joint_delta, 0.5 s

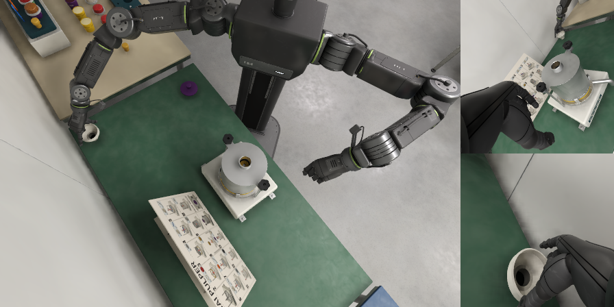R joints 72 74 -114 55 144 -23 -45, 477 -628 816, 0 0 -100, 99 -11 0, 71, tips 12 -16 101, 19 98 100, 6 37 62, -8 34 55, -18 33 50. L joints 119 72 -108 113 116 -61 -23, 458 241 1103, 0 0 -100, -50 87 0, 30, tips 13 -10 104, 12 -69 105, 6 -36 63, -8 -34 56, -18 -33 50. Torso joints 737. Base. Camera 775 11 1844, -36 -4 -93, -30 95 7

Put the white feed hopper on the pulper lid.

R501501499502498500502470t500511504i494482505m500500500r500500500l500500500 L500500500500500500500499t500500500i500500499m500500499r500500500l500500500
